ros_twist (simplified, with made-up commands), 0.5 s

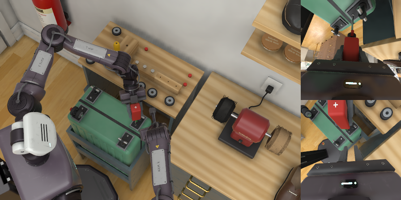R 476 -8 974, 2 43 -90, 98 -18 -7, 20. L 473 99 935, -19 -63 -75, 96 -28 0, 42. Base. Camera 188 -439 2448, 23 34 -91, 87 -49 3

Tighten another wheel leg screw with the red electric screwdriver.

right_twist: {linear: {x: -0.001, y: 0.000, z: 0.000}, angular: {x: 0.00, y: 0.00, z: 0.00}}
right_gripper: {position: 0.020}
left_twist: {linear: {x: 0.002, y: 0.002, z: 0.021}, angular: {x: 0.00, y: 0.01, z: 0.05}}
left_gripper: {position: 0.032}
cmd_vel: {linear: {x: 0.000, y: 0.000}, angular: {z: 0.000}}
